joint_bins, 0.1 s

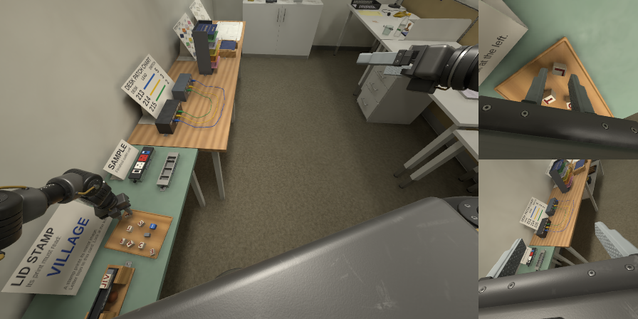R joints 58 118 -45 142 -25 -8 -40, 419 -453 640, 91 18 -36, 4 -93 -37, 110. L joints 67 27 -119 51 -46 6 -44, 558 362 49, 0 0 -100, 23 -97 0, 34. Torso joints 916. Camera 120 -23 844, 57 -19 -80, -32 -95 0

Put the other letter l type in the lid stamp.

128 128 128 128 128 128 128 255 125 125 127 122 130 130 126 79 128
